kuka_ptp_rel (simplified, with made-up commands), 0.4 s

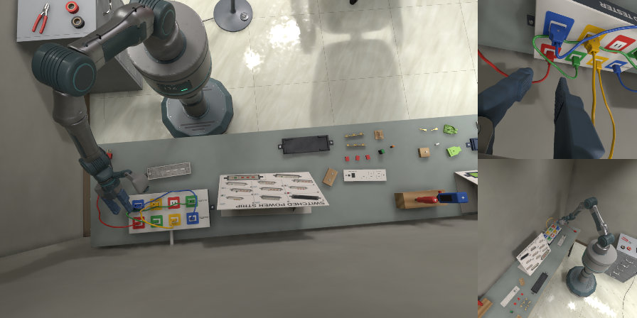R joints 29 50 103 109 32 -129, 680 -220 172, 71 17 -69, -5 98 20, 41. Torso joints 305. Base. Camera 689 221 1307, -14 2 -99, 11 99 1

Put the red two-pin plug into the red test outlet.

PTP_REL {A1 12.40, A2 -0.29, A3 -7.21, A4 -28.72, A5 19.33, A6 25.34}
